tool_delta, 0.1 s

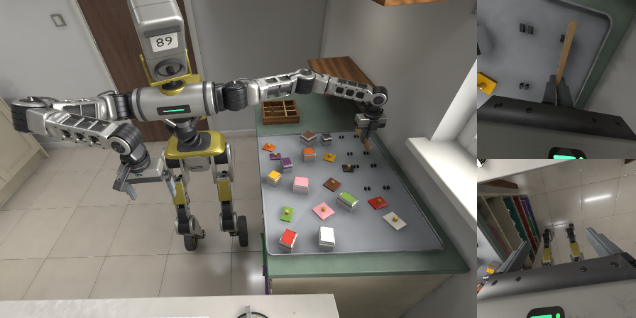R -302 546 466, 0 100 0, -100 0 -4, 110. L 499 704 851, 0 100 0, 100 0 -1, 5. Base. Camera 753, -6 67 74, 100 8 0

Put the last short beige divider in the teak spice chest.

R500500500500500500500 L490469459504502512495
